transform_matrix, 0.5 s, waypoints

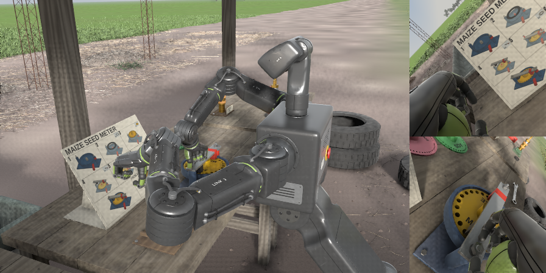R 425 -114 100, 1 -3 -100, 15 -99 3, 14, tips 17 26 107, 18 67 107, 7 43 69, -10 41 61, -22 40 55. L 453 251 202, 26 1 -96, -96 9 -26, 15, tips 17 -26 106, 17 -69 108, 6 -43 74, -10 -40 66, -22 -39 60. Base. Camera -180 1049 714, 40 -85 -35, -91 -42 -2
right matrix: 0.989 0.150 0.014 0.425 0.150 -0.988 -0.032 -0.114 0.009 0.034 -0.999 0.100; gripper: 0.014; thumb: 0.017 0.026 0.107; index: 0.018 0.067 0.107; middle: 0.007 0.043 0.069; ring: -0.010 0.041 0.061; little: -0.022 0.040 0.055
left matrix: -0.087 -0.961 0.264 0.453 -0.995 0.095 0.015 0.251 -0.039 -0.262 -0.964 0.202; gripper: 0.015; thumb: 0.017 -0.026 0.106; index: 0.017 -0.069 0.108; middle: 0.006 -0.043 0.074; ring: -0.010 -0.040 0.066; little: -0.022 -0.039 0.060
base: 0.000 0.000 0.000

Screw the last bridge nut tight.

right matrix: 0.771 0.635 0.033 0.428 0.636 -0.771 -0.029 -0.115 0.007 0.043 -0.999 0.100; gripper: 0.013; thumb: 0.017 0.027 0.106; index: 0.017 0.068 0.108; middle: 0.007 0.043 0.074; ring: -0.010 0.041 0.064; little: -0.021 0.040 0.058
left matrix: -0.087 -0.961 0.264 0.453 -0.995 0.095 0.016 0.251 -0.041 -0.262 -0.964 0.202; ring: -0.010 -0.041 0.065; little: -0.021 -0.039 0.059
base: 0.001 0.000 0.000
